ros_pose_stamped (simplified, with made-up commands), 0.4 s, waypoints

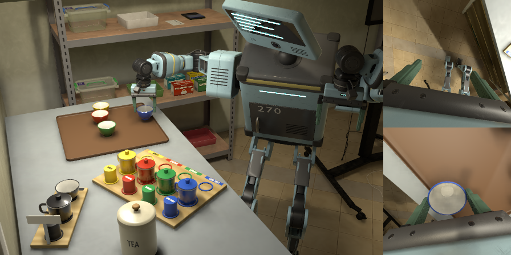R 43 -636 824, 0 0 -100, 32 -95 0, 79. L 391 202 1058, 0 0 -100, 0 -100 0, 110. Base. Camera 1640 151 1654, -84 -29 -46, -33 94 0
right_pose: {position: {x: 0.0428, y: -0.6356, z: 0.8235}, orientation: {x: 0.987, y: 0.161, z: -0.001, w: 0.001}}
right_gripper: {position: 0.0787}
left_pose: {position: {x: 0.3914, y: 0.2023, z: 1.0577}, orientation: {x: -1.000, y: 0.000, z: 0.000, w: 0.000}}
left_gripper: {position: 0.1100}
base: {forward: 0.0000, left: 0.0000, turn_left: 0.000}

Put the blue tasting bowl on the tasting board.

right_pose: {position: {x: 0.0962, y: -0.6065, z: 0.8435}, orientation: {x: 0.986, y: 0.164, z: -0.003, w: 0.000}}
right_gripper: {position: 0.0689}
left_pose: {position: {x: 0.3914, y: 0.2027, z: 1.0575}, orientation: {x: -1.000, y: 0.000, z: 0.000, w: 0.000}}
base: {forward: 0.0000, left: -0.0003, turn_left: 0.000}
